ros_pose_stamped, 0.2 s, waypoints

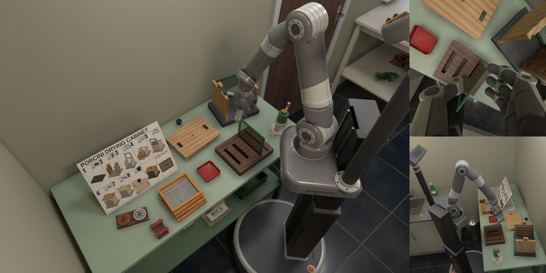R 339 -285 254, 5 -13 -99, -22 -97 12, 37, tips 0 -31 176, 30 29 178, 0 29 178, -30 29 178. Base. Camera 371 781 1357, 9 -63 -77, -99 -13 -1
pose: {position: {x: 0.3390, y: -0.2848, z: 0.2538}, orientation: {x: 0.991, y: -0.111, z: 0.033, w: 0.063}}
gripper: {position: 0.0366}
thumb: {thumb_x: 0.0000, thumb_y: -0.0311, thumb_z: 0.1757}
index: {index_x: 0.0303, index_y: 0.0288, index_z: 0.1783}
middle: {middle_x: 0.0000, middle_y: 0.0288, middle_z: 0.1784}
ring: {ring_x: -0.0303, ring_y: 0.0292, ring_z: 0.1779}
base: {forward: 0.0000, left: 0.0000, turn_left: 0.000}

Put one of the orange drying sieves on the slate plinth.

pose: {position: {x: 0.3399, y: -0.2334, z: 0.2444}, orientation: {x: 0.984, y: -0.174, z: 0.014, w: 0.029}}
gripper: {position: 0.0365}
thumb: {thumb_x: 0.0000, thumb_y: -0.0306, thumb_z: 0.1757}
index: {index_x: 0.0303, index_y: 0.0290, index_z: 0.1782}
middle: {middle_x: 0.0000, middle_y: 0.0282, middle_z: 0.1783}
ring: {ring_x: -0.0303, ring_y: 0.0287, ring_z: 0.1779}
